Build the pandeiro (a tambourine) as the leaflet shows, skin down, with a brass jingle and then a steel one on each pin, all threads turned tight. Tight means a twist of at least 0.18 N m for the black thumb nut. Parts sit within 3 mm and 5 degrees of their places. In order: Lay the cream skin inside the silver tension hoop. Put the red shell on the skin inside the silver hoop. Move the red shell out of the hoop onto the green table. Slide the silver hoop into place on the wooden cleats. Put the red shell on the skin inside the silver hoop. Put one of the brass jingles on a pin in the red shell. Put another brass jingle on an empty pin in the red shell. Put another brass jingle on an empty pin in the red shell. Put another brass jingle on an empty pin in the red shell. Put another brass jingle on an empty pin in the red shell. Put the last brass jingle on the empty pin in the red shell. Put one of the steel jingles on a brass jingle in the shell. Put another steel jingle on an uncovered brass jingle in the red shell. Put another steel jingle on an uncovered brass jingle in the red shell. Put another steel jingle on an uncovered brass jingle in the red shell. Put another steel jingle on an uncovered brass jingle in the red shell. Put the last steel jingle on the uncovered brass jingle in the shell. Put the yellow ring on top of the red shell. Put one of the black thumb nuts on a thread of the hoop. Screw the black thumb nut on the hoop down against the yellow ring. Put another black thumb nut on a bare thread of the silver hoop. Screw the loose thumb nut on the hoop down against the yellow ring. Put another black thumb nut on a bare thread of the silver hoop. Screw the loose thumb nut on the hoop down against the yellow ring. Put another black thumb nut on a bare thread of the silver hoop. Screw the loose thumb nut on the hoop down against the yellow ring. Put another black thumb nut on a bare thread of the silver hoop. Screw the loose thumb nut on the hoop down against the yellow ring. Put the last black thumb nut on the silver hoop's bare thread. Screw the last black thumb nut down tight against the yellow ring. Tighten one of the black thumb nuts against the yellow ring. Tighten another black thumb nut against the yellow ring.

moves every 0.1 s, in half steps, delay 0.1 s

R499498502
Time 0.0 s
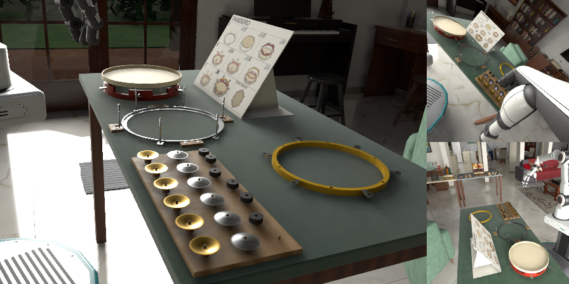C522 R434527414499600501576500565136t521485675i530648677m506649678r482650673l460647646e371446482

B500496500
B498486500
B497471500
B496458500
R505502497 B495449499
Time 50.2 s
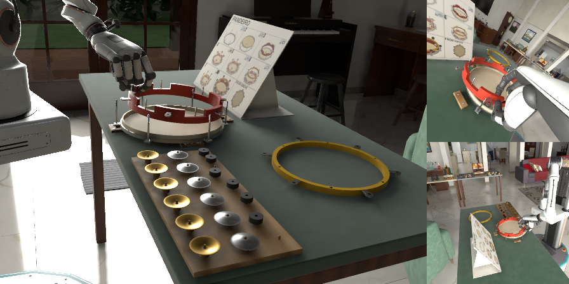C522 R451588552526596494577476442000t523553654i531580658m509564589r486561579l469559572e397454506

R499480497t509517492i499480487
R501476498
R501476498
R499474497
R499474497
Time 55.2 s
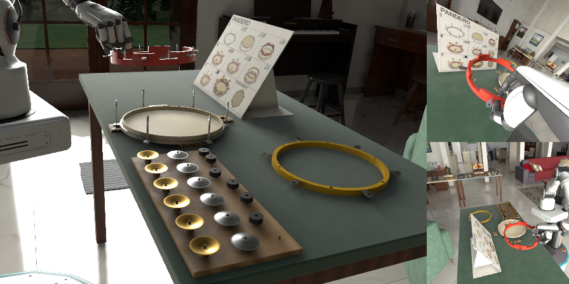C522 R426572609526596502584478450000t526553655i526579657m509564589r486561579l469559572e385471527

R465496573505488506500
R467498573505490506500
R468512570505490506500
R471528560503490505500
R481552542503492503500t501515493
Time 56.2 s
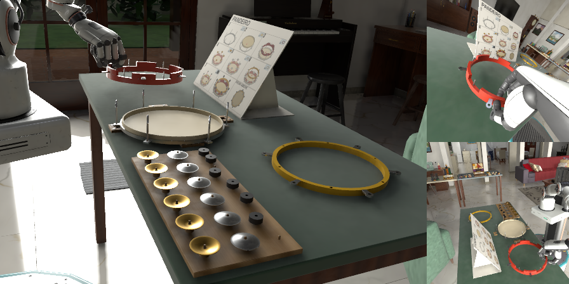C522 R415594633519598507590486459000t526553655i526579657m509564589r486561579l469559572e381494542

R501514496
R499500497500498500500
hold
hold
R499502497503500497500
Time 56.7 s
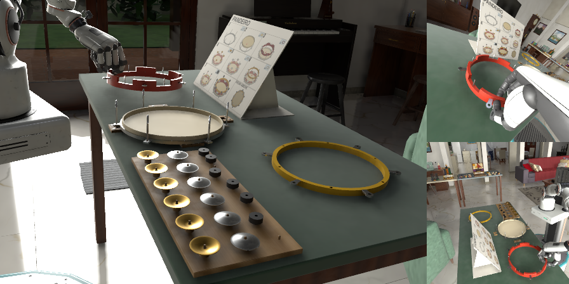C522 R415596633518598508591487460000t526553655i526579657m509564589r486561579l469559572e381495542

R497508497508500496500
R497512495508500494500
R499514496506500494500
R499514496504500495500
R499510497503500497500
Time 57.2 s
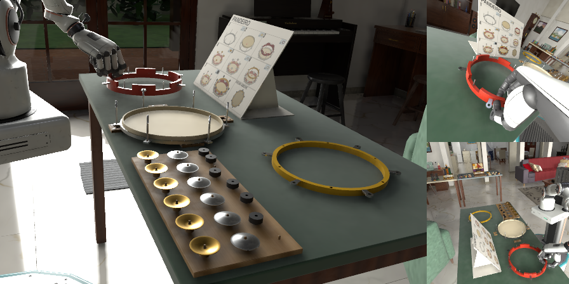C522 R415601633521597513590486459000t526553655i526579657m509564589r486561579l469559572e380494542

R501504498
R501502496
R501502496
R499500497
R499498497
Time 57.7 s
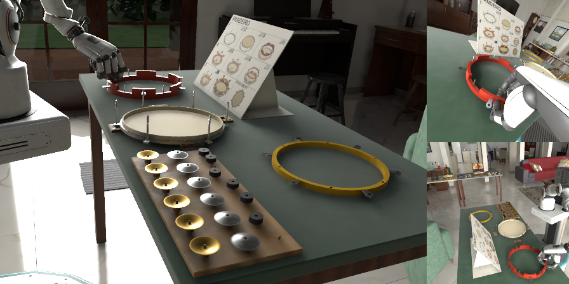C522 R415602633521597514590486459000t526553655i526579657m509564589r486561579l469559572e380495543

hold
hold
R501498498500500500500t500508497i502490494
R501496498t500501500i500499500
Rt500499500i500501500
Rt500498500i500502500
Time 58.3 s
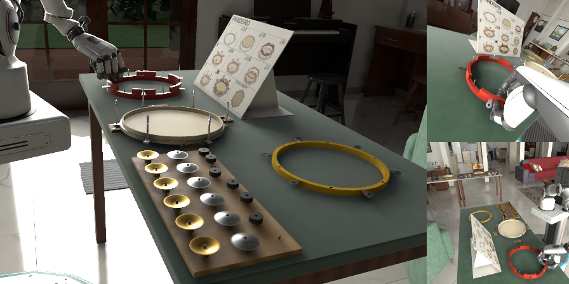C522 R415602633521597514590487459000t525552655i526580658m509564589r486561579l469559572e380495543

Rt500497499i500502499
Ri500502499
Rt500492500i499509499m500499506r500498505l501498505
Rm500499508l500498504
Rt499495500m500500508r500497509l501497508
Rt499499500m500500508r500499506l500499505
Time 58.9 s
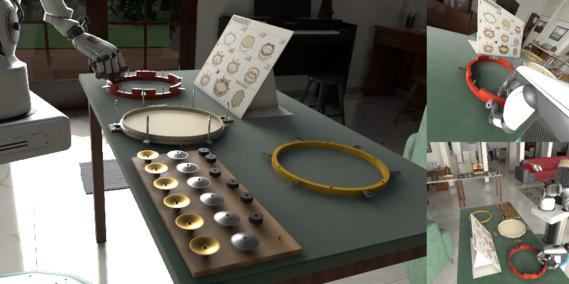C522 R415602633521597514590486459011t525543655i525589657m509563596r486559584l469557576e380495543

Rm500499507r499500505
Rm500500503r500500503l500500502
Rm500500503r500500503l501500502
Rr500500503l501500502
R499486497r500499502l501500502
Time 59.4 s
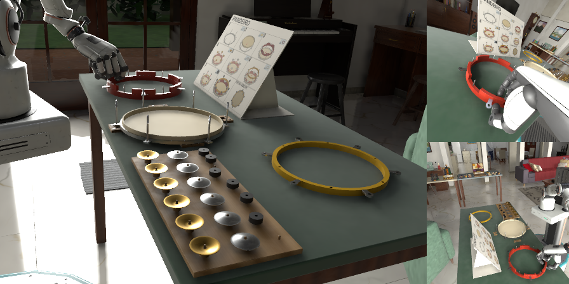C522 R415602633521597514590486459012t524543655i525590657m509562604r486558592l470556582e380495543

R499468497m499500501r500499502l500500502
R501444496l500499502
R504422495
R515410484500504500500m500500501
R539408462499510502500
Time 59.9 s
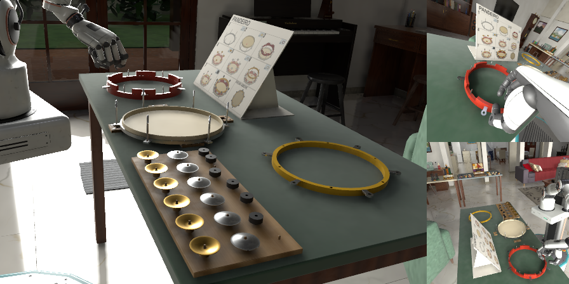C522 R416586632521597514590487458012t524543655i525590657m508562605r486557594l469555585e381486538

R565432440497516503500
R582464425496518505500
R591488415496522505500
R594496412496524505500
R594500414496524505500
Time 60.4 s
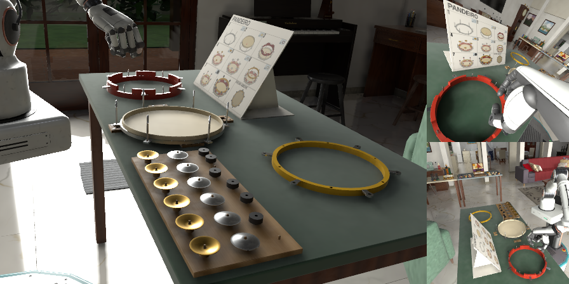C522 R438576612518598509582490443012t524543655i525590657m509562605r486557594l469555585e393471527

R594500412496526507500
R595498410496528507500
R594498414496528507500
R594498414496528507500
R594498412496530507500
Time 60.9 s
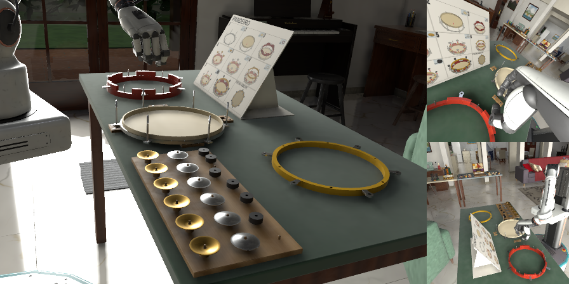C522 R463577588512599503565494425012t524543655i525590657m509562605r486557594l469555585e406465519

R592498413498528506500
R594500414498526506500
R594498412498528506500
R594498412498526506500
R592498413498524506500
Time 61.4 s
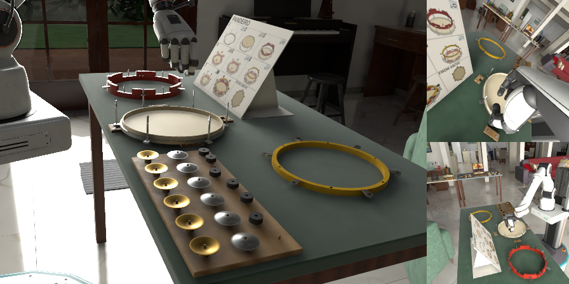C522 R489577564505600500544498410012t524543655i525590657m509562605r486557594l469555585e420464512

R592498413498522506500
R589500417499518504500
R580502424501516503500
R571508432500512500500
R556520446500508500500
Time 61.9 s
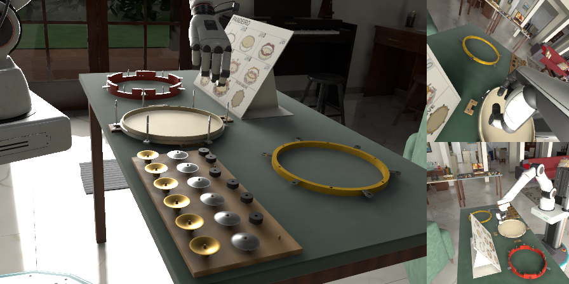C522 R512578542500600500528500404012t524543655i525590657m509562605r486557594l469555585e433466506

R536528465
R519530481
R507522492499500497500
hold
hold
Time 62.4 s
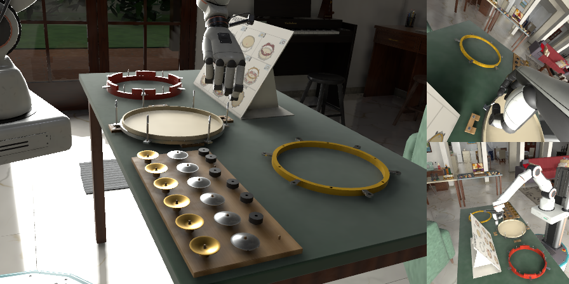C522 R517584537500600500526500404012t524543655i525590657m509562605r486557594l469555585e437469506

hold
hold
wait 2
R498500499
hold
hold
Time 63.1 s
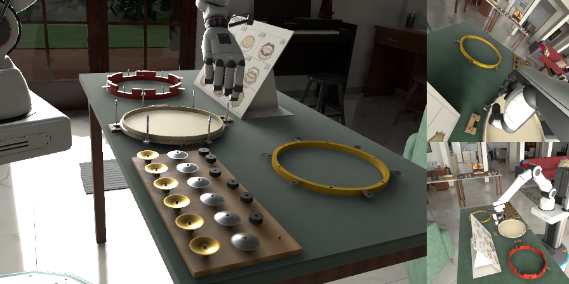C522 R517584537500600500527500404012t524543655i525590657m509562605r486557594l469555585e437469506

hold
R498506499497500501500
R497516501496500501500t500505498i500495498m500500498r500500498l501501499
R497526501496500501500t500502500i500498500m500499500r499500500l501500500
R496528501496500501500t500503499i500497499m500500499r500500499l501500499
R498526499t501508497i502492497m500500497r500501497l500500497
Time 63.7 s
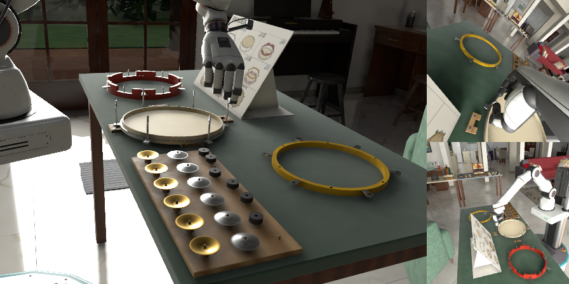C522 R516589537499600497526497404007t524546654i525588656m509561604r486557593l470556584e439473509

R499522497t500499500i500499500m500501501r500500501l500500501
R499516497500500500500t501504498i501494498m500500499r500500499l500500499
R499510497t499496502i499503502m500500503r500500502l500500502
Rr500500501
hold
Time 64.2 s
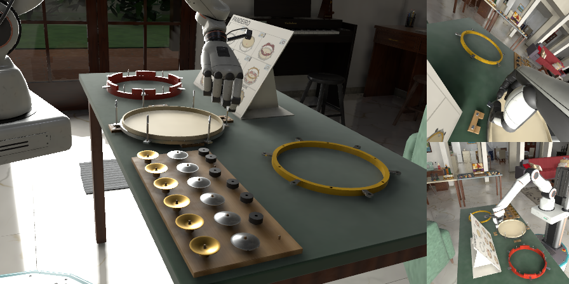C522 R516594537499600496527496404003t525549653i526584655m509561604r486557593l470555584e440475510

Rt500499501
hold
Rt500503500i500498500
Rt500506500i500495500
Rt500505500
Ri500495500
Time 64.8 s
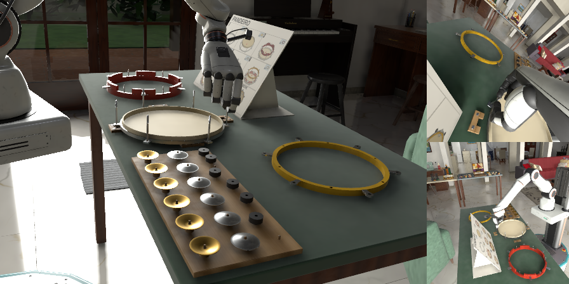C522 R516594537499600496527496404000t524551654i525583657m509561605r486557594l469556585e440475510

Rt500502500i501495500
Rt500502500i501495500
Rt500503500i501495500
Rt500504500i500499500
Rt500504500
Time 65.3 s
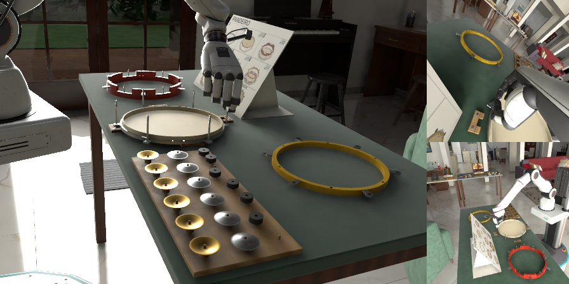C522 R516593537499600496527496404000t524555655i526578657m509562605r486557594l469556585e440475510

Rt500501499i500497498
Rt501504497i501493496m500500496r500500497l501500497
Rt501507495i502489494r500500496l501501496
Rt502509495m500500495r500500496
Rt501509496m500500495r500500496l501501496
R500498500r500500496
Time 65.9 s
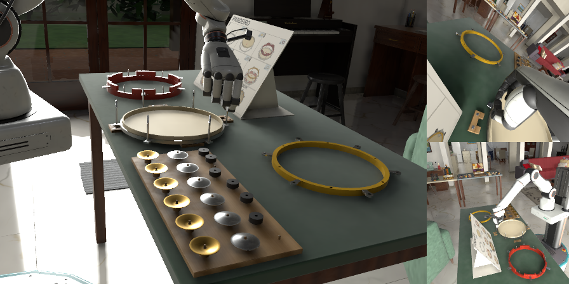C522 R516594537499600496527496404000t524555654i527576656m509562599r486557589l470557580e440475510

Rm500500496r500501496l501501497
Rm500500496r500501496l500501497
hold
R499496497i501491496m500500496r500501496l500501497
R499492497m500500496r500501496l500501497
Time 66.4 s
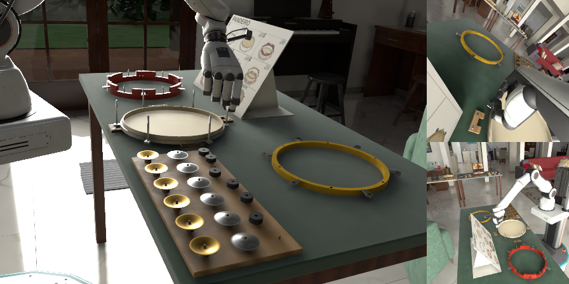C522 R516594537499600496527496404000t524555654i526576656m509562594r486558584l470558575e440475510

R497490501
R498490506t502509495m500501497r499502498l500501498
R500492513
R500496521
R499496525
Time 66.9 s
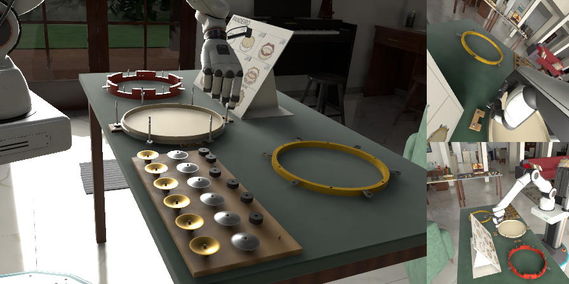C522 R516592540499600496527496404000t524555654i526575656m509563589r486560580l469560572e440476511

R496496526
R496496526
R494498525
R495498524
R492498520
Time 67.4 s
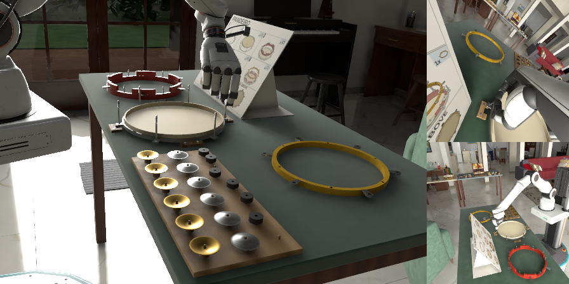C522 R515592548499600495526496404000t524555654i526575656m509563589r486560580l469560572e440479515

R493500517
R494498513
R495498509
R496498507
R497496503
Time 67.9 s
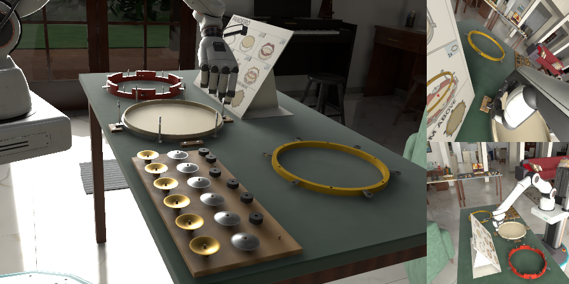C522 R514592552499600496527496404000t524556654i526576656m509563589r486560580l469560572e439481517

hold
R499498497
hold
hold
hold
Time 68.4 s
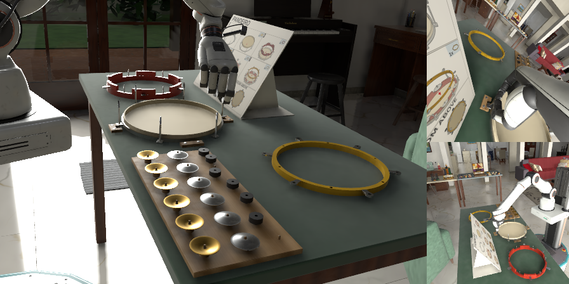C522 R513592552499600496527496404000t524556654i526576657m509563589r486560580l469560572e439481517

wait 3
R499498496
R500496492
R502496488
R504498489
R502498492
R501502496
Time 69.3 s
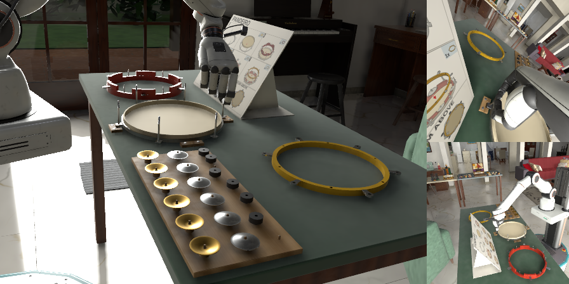C522 R514593550499600496527496404000t524555654i526576657m509563589r486560580l469560572e439480516

R499504497
R499506497
R499504497
R501502498
hold
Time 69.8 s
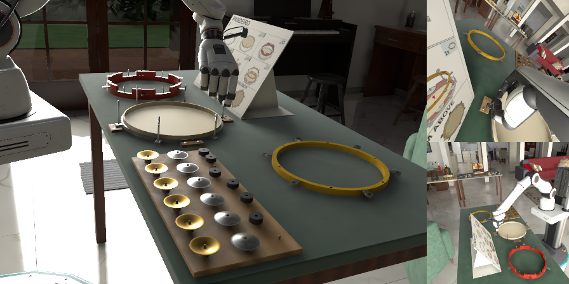C522 R514594550499600496527496404000t524555654i526575656m509563589r486560580l469560572e440481516

hold
R499498497
hold
R501498498
hold
R499496497
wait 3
Rt502509496m500501500r500501499
R501500498t501504498i501496498
Rt500499500i500499500m500499500r501500500l499500500
R501500496i500501500m500499500
Rt500499500i500502500
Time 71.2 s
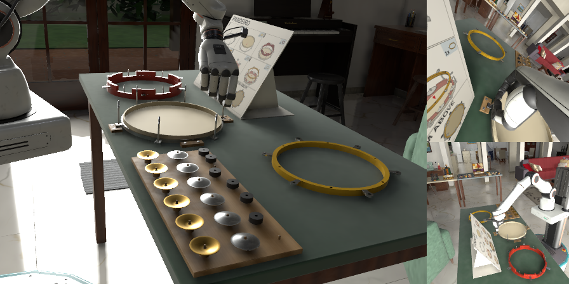C522 R514594550499600496527496404000t524553654i526576657m509562589r487560580l468559572e440481516

R499500497t501498500i500503500r499500500l501500500
Rt500497500i499504500l501500500
Rt500490501i498510500m500499507r499497504l502498505
Rt500491500i498510500m500499508r500498509l501499505
Rt500495500i499507500m500500509r500499507l501498505
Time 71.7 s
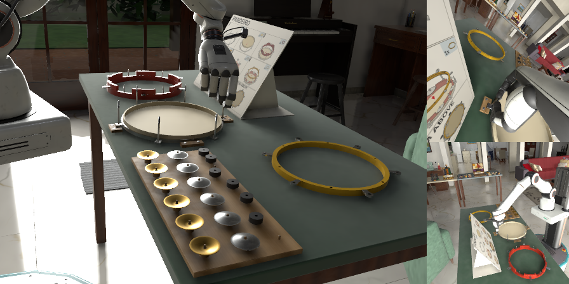C522 R514594550499600496527496404007t524545655i525586657m509561595r486558584l469558576e440481516

Rm500500509r500499504l501497505
Rt500501500m499500508r500500503l501497505
Rm500499504r500500503l501499506
Rm500501503r500500503l501500503
R499496497r500500503l500500502
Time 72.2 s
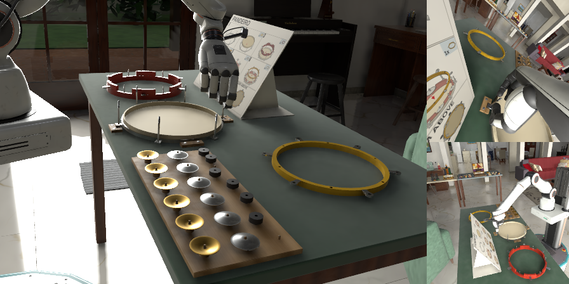C522 R514594550499600496527496404009t524544654i525589657m509561604r486558591l470555584e440481516

R499486497r500500503l500500501
R497470497r500500502
R485452493
R469438486
R443444476500498500500
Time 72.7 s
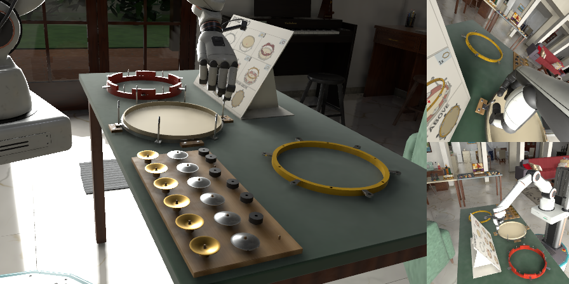C522 R511585549499600496527496404010t524544654i525589657m509562605r486557594l470555585e436474513

R415462465500496500500
R394480459502494501500
R388492455502494501500
R386498454500494500500
R388500455499494502500
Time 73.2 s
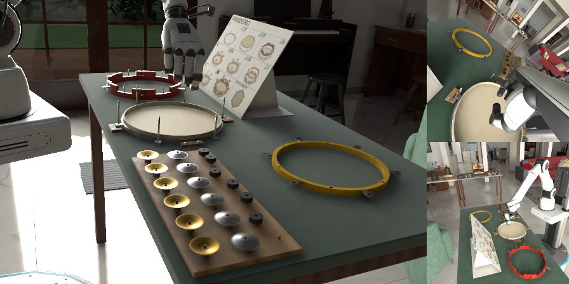C522 R484580538501600498532498405010t524544654i525589657m509562605r486557594l470555585e418456500

R388498455501494503500
R390498455501494503500
R394500457
R403502461499496502500
R418504466
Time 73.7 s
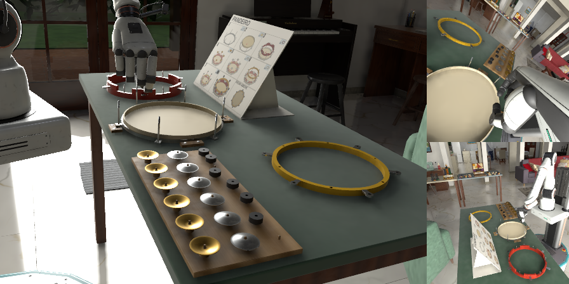C522 R454580527502600500537499407010t524544654i525589657m509562605r486557594l470555585e402447486

R435508473501498504500
R453516481
R470520489
R485516493
R495508496
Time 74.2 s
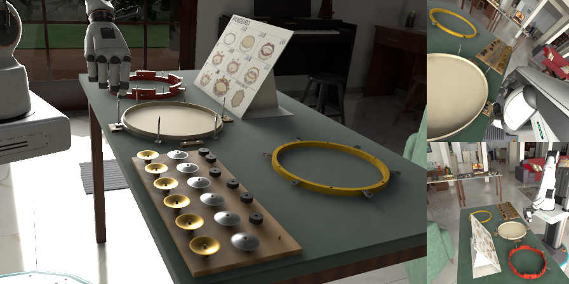C522 R443583522501600500538500408010t524544654i525589657m509562605r486557594l470555585e399445483

hold
hold
R500498500500500500500
hold
R501502498t500503500i500497500
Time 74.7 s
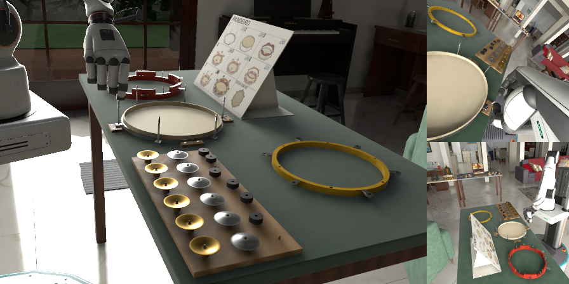C522 R443584523500600500538500408010t524544654i525589657m509562605r486557594l470555585e399445484

R501510498t501502500i501498499m500500499
R499518497t501505498i501494497m500500496r500500497l501501497
R499526497t501500500i500498499m499500500r500499500l501500500
R499530497t500503499i500496499m500500499r500500498l500500498
R501528498t500499502i500502502m500500503r500500502l500500502
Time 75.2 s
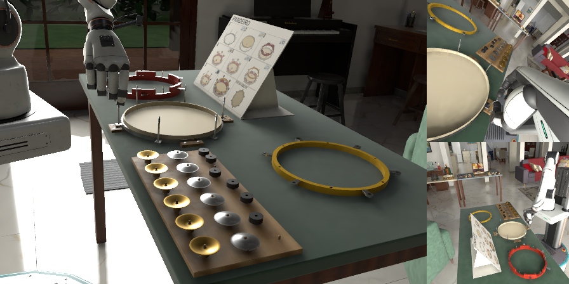C522 R442590522500600500538500408004t525548654i525584655m509562604r486557592l470555584e401447488

R501522498l500500501
R501516498t500499501
R498510499
R498504499
R501500498
